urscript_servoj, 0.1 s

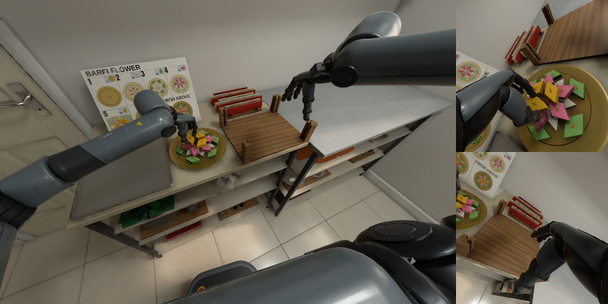R joints 24 134 -18 131 106 -40 39, 498 -346 229, 0 0 -100, 100 0 0, 96, tips 17 -13 122, 29 106 123, 6 107 125, -18 107 121. L joints 62 47 -60 105 57 -63 33, 616 16 73, 0 1 -100, -79 61 1, 16, tips 17 -22 124, 25 -65 125, 6 -44 66, -13 -42 59. Torso joints 586. Camera 126 -20 499, 65 -17 -74, -25 -97 0
servoj([0.4209, 2.3418, -0.3169, 2.2889, 1.8551, -0.7049, 0.6804]) # right
rq_move(0) # right
set_thumb([0.017, -0.013, 0.122]) # right
set_index([0.029, 0.106, 0.123]) # right
set_middle([0.006, 0.107, 0.125]) # right
set_ring([-0.018, 0.107, 0.121]) # right
servoj([1.0827, 0.8143, -1.0391, 1.8252, 1.0014, -1.0962, 0.5711]) # left
rq_move(213) # left
set_thumb([0.017, -0.022, 0.124]) # left
set_index([0.025, -0.065, 0.125]) # left
set_middle([0.006, -0.044, 0.066]) # left
set_ring([-0.013, -0.042, 0.059]) # left
set_torso([0.586])

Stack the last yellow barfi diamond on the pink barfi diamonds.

servoj([1.0738, 0.8109, -1.0448, 1.8272, 0.9843, -1.0930, 0.5861]) # left
rq_move(253) # left
set_thumb([0.018, -0.028, 0.123]) # left
set_index([0.025, -0.058, 0.123]) # left
